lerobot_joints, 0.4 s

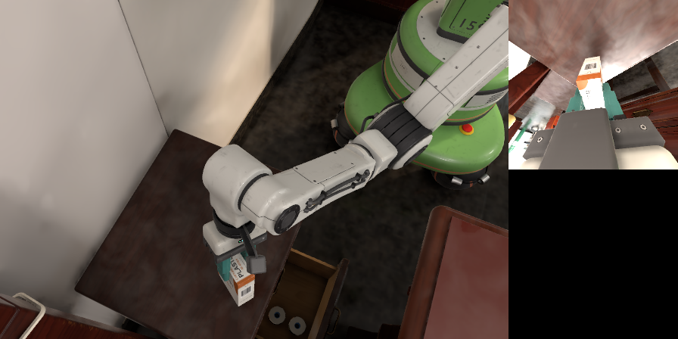R joints 31 42 -2 78 17 -105 101, 882 -325 540, 33 11 -94, -79 58 -21, 36. Torso joints 212. Camera 1012 -235 1251, -40 -17 -90, -41 91 1
{"j1.pos": 31.4, "j2.pos": 41.8, "j3.pos": -2.2, "j4.pos": 78.3, "j5.pos": 16.8, "j6.pos": -105.4, "j7.pos": 101.4, "grip.pos": 38, "t1.pos": 212.3}

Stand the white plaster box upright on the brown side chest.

{"j1.pos": 39.0, "j2.pos": 52.2, "j3.pos": -7.0, "j4.pos": 57.0, "j5.pos": 12.7, "j6.pos": -105.0, "j7.pos": 103.1, "grip.pos": 32, "t1.pos": 212.3}
